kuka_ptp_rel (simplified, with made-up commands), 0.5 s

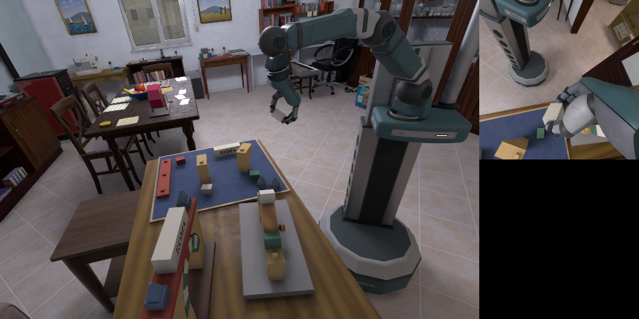R joints 51 41 55 96 -123, 385 -464 287, -29 -44 -85, 18 85 -50, 35, tips 15 21 124, 21 71 126, 4 72 125. Torso joints 636. Base. Camera 1134 -327 589, -79 -32 -53, -32 94 -9

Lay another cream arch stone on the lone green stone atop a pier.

PTP_REL {A1 -1.91, A2 2.33, A3 -5.71, A4 7.86, A5 -4.60}
GRIP(20.5)
